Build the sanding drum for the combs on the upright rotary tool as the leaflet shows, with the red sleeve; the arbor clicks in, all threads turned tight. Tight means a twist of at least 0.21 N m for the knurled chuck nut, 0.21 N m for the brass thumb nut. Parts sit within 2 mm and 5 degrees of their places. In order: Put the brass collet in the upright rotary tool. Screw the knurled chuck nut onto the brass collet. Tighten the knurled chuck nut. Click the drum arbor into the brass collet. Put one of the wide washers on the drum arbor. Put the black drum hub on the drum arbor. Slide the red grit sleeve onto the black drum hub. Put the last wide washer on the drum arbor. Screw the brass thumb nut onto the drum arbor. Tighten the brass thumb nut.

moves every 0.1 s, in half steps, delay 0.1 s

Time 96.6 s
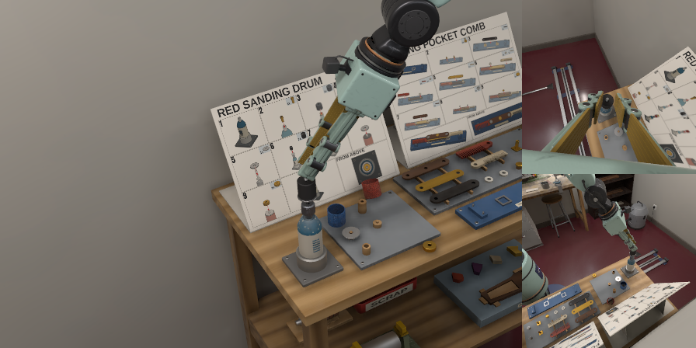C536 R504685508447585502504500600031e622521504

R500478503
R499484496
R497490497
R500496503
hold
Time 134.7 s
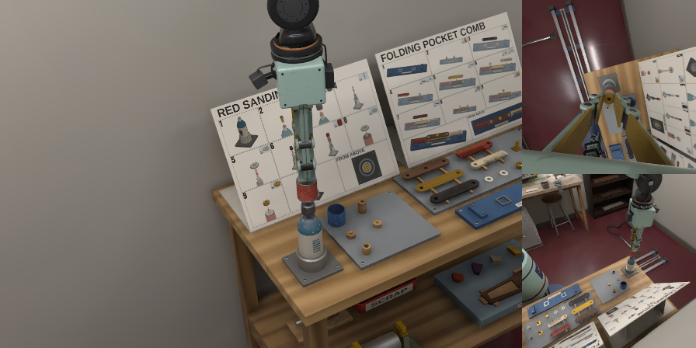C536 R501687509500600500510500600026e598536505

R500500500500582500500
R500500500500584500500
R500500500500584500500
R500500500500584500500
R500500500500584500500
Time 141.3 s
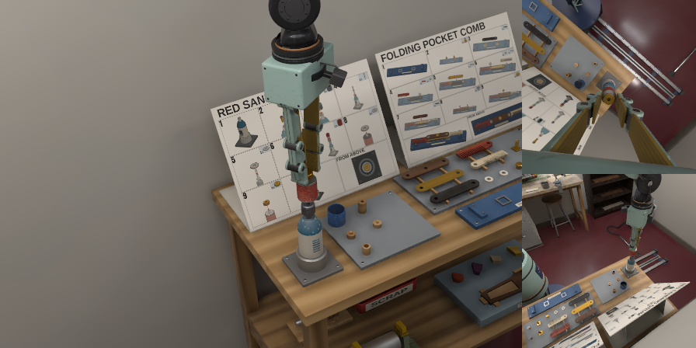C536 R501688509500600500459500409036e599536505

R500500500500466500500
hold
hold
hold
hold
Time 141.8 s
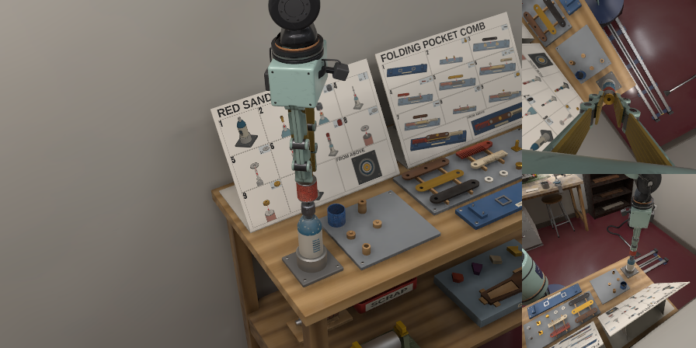C536 R501687509500600500473500404026e599536505

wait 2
R500500500500534500500
R500500500500568500500
R500500500500584500500
R500500500500584500500
R500500500500584500500
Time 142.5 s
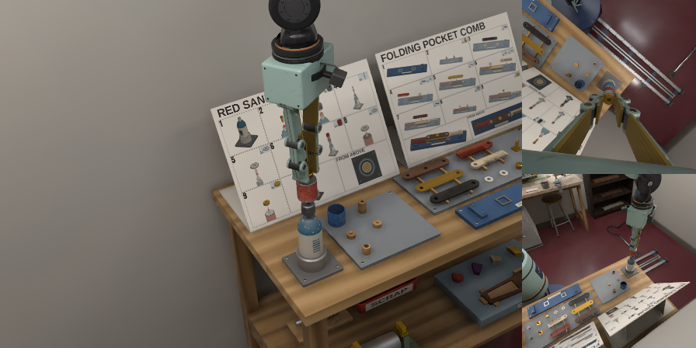C536 R501687509500600500433500426026e599536505

R500500500500584500500
R500500500500584500500
R500500500500584500500
R500500500500584500500
R501500501500584500500
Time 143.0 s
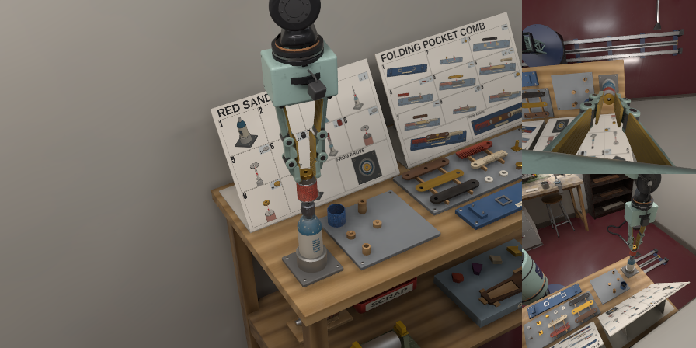C536 R501688509500600500400500492026e599536505

R501500501500584500500
R501500501500584500500
R501500501500584500500
R501500501500584500500
R501500501500584500500
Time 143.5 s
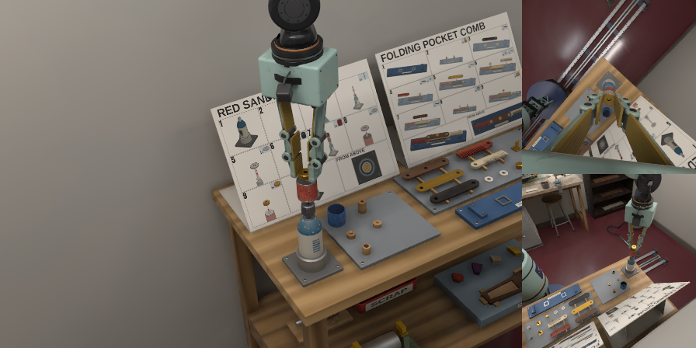C536 R501688509500600500423500563026e599536505

R501500501500584500500
R501500501500584500500
R503500500500584500500
R503500500500584500500
R503500500500584500500
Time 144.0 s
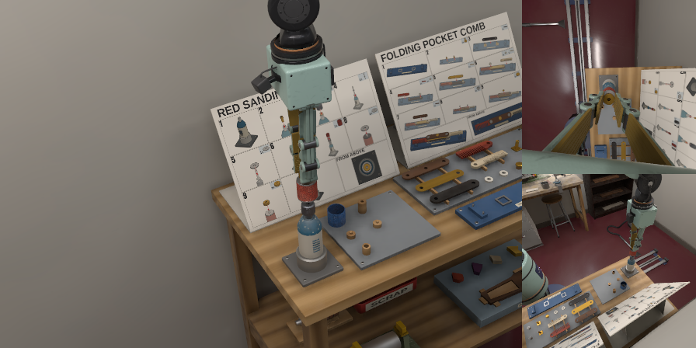C536 R501688509500600500487500599026e599536505

R503500500500584500500
R503500500500584500500
R503500500500584500500
R503498500500584500500
R501498499499584501500
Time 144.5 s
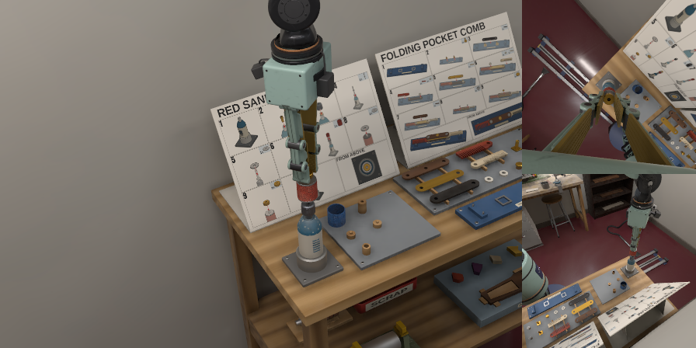C536 R501688509500600501559500581026e598536505

R501498499499584501500
R501498499499584501500
R501498499499584499500
R501498499499584501500
R501498499499584501500
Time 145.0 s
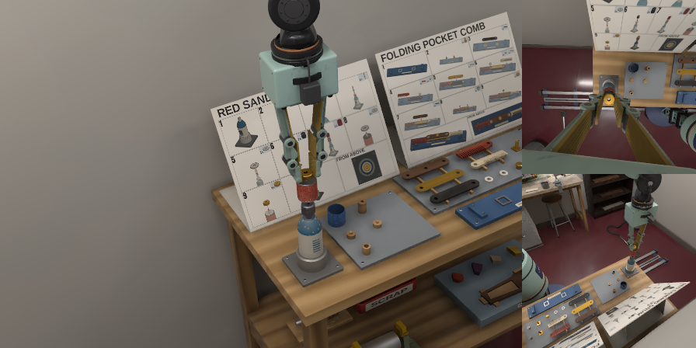C536 R501688509500600501598500518026e598536505

R501498499499584501500
R501498499500584500500
R501498499500584500500
R501498499499582501500
R500498500499582501500
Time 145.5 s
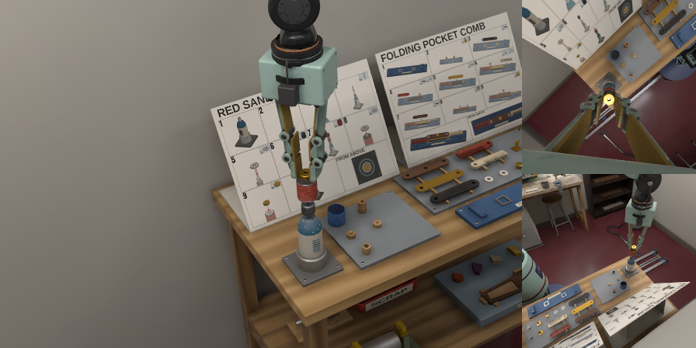C536 R501688509500600501584500445026e598536505

R500498500499584501500
R500498500500584500500
R500498500500578500500
R499498499500550500500
R500498500500520500500
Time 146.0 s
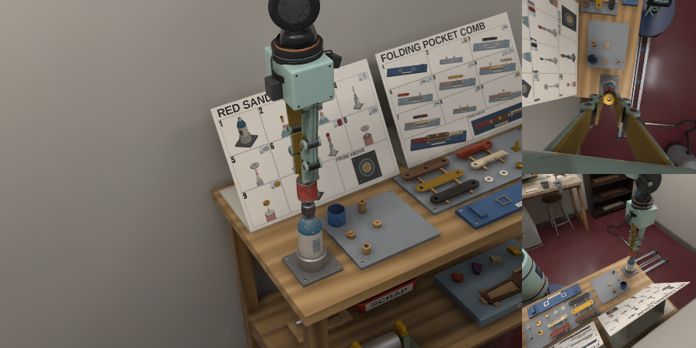C536 R501688509500600500527500404026e598536505

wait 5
R500496500
hold
hold
R500496500500500500510
hold
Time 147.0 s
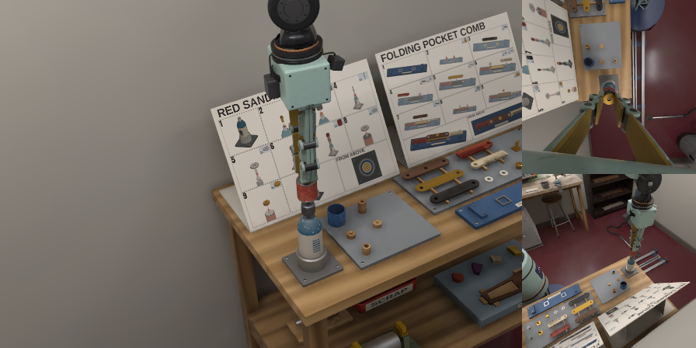C536 R501688509500600500524500403026e598536505

hold
hold
hold
hold
R500500500500482500500
R500502500500450500500
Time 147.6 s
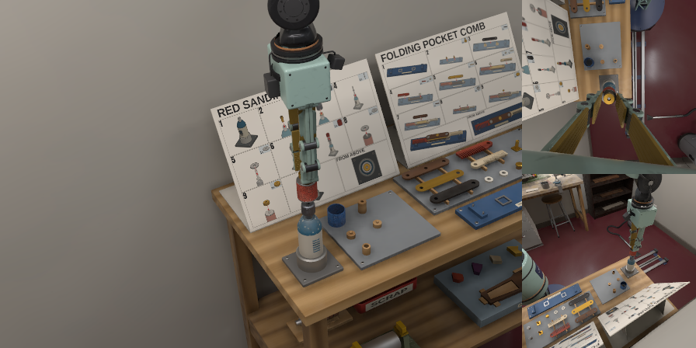C536 R501687509500600500525500403036e599536505

R500502500500426500500
R500502500500416500500
R500500500500416500500
R500500500500416500500
R500500500500416500500
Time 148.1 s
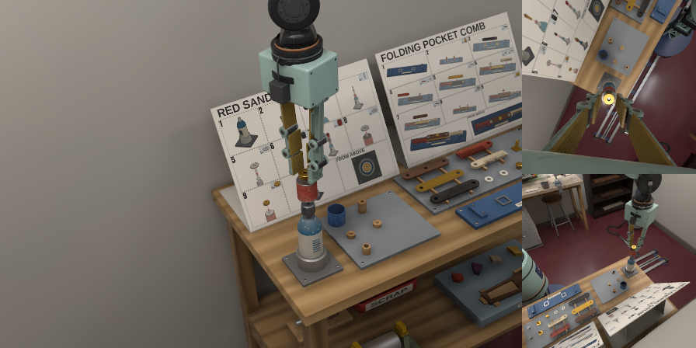C536 R501687509500600500580500440036e599536505

R500500500500416500500
R500500500500416500500
R500500500500416500500
R500500500500416500500
R500500500500416500500
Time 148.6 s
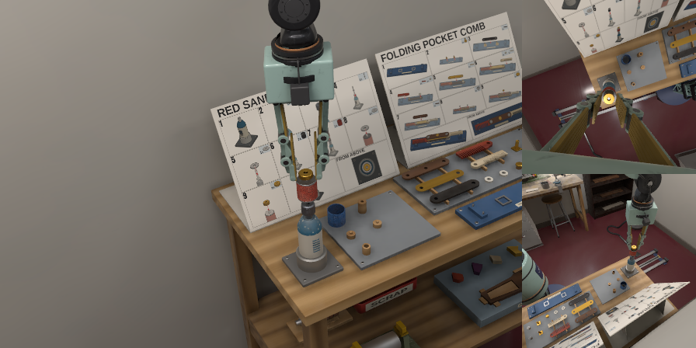C536 R501688509500600500599500512036e599536505

R500500500500416500500
R500500500500416500500
R500500500501416499500
R500500500501418499500
R500500500500416500500
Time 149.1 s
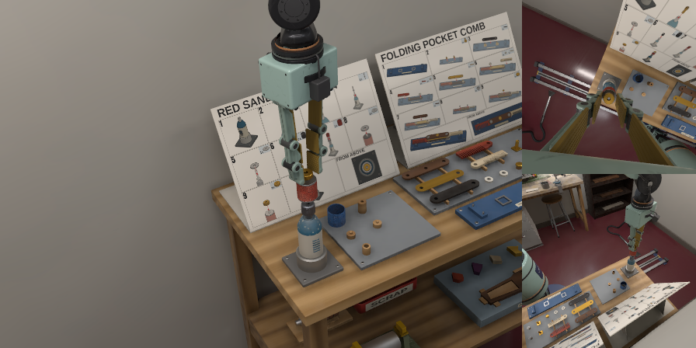C536 R501687509500600500564500577036e598536505

R501500501500416500500
R501500501500416500500
R500500500500418500500
R500500500500416500500
R500500500500416500500
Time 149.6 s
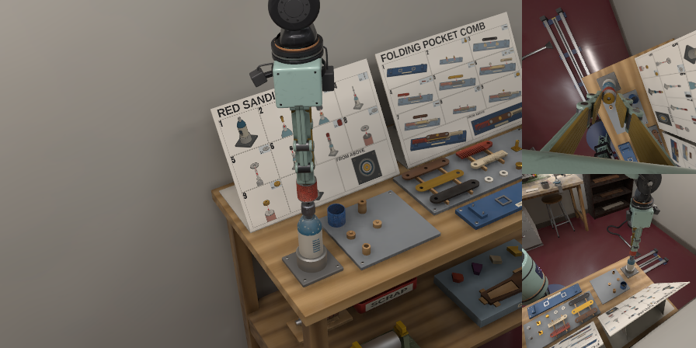C536 R501688509500600500494500600036e599536505

R500500500500416500500
R500500500500416500500
R500500500500416500500
R500500500500416500500
R500500500500416500500
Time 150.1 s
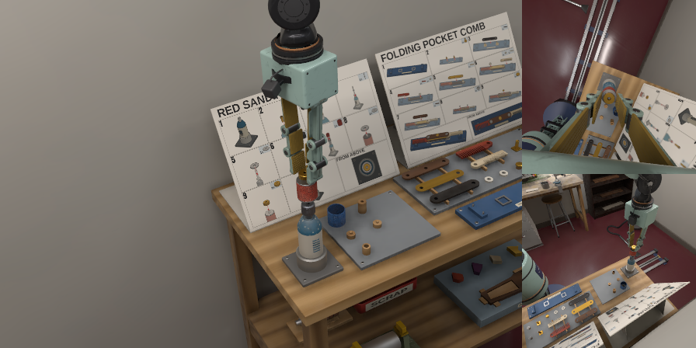C536 R501688509500600500427500568036e599536505

R500500500500418500500
R500500500500418500500
R500500500500416500500
R500500500501416501500
R500500500501416501500
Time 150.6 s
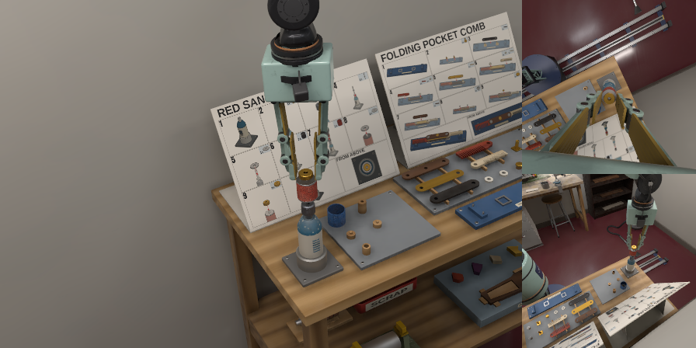C536 R501687509500600500400500499036e599536505

R501500499500416500500
R500500500500416500500
R500500500500416500500
R500500500500416500500
R500500500500418500500
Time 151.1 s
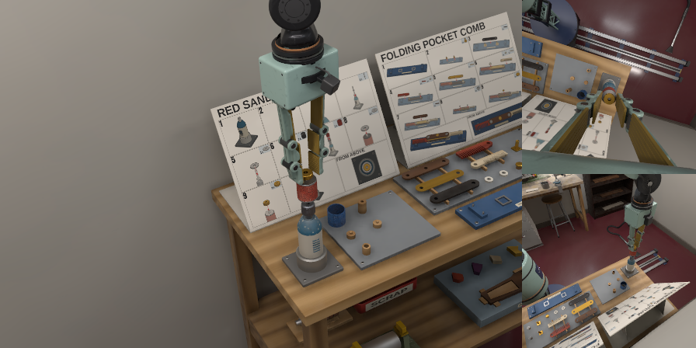C536 R502687509500600500428500431036e599536505

R500500500500418500500
R500500500500434500481
R500500500500466500500
hold
hold
